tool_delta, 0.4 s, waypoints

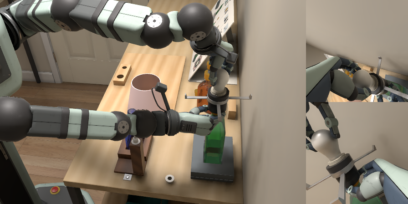R 135 558 624, 66 21 73, 74 1 -67, 14, tips 13 21 104, 13 58 105, 6 38 53, -9 37 46. L 137 449 627, 1 100 0, -63 0 -78, 42, tips 13 -12 105, 20 -66 106, 5 -66 106, -8 -33 55. Base. Camera 1545, -3 64 77, 100 5 0

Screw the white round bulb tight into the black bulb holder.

R500500500500500500486t503520494i503479493m500500499r500500499 L500499502500500516482t502480496i499510498m500509498r500500498 B500500500
